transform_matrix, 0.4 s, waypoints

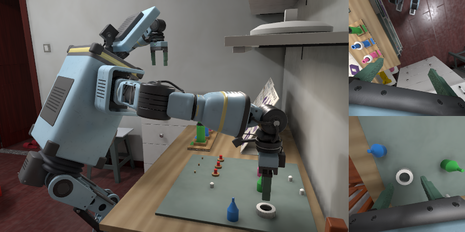R 230 -778 82, 0 0 -100, 80 60 0, 66. L 484 120 402, 0 0 -100, 0 100 0, 110. Base. Camera -384 -1179 476, 58 78 -24, 80 -60 -3
right matrix: -0.603 0.798 0.001 0.230 0.798 0.603 0.004 -0.778 0.002 0.003 -1.000 0.082; gripper: 0.066
left matrix: -1.000 -0.003 0.000 0.484 -0.003 1.000 -0.001 0.120 0.000 -0.001 -1.000 0.402; gripper: 0.110
base: 0.000 0.000 0.000

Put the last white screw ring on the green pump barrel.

right matrix: -0.608 0.794 0.001 0.225 0.794 0.608 0.001 -0.787 0.000 0.001 -1.000 0.062
left matrix: -1.000 -0.002 0.000 0.485 -0.002 1.000 0.000 0.120 0.000 0.000 -1.000 0.403
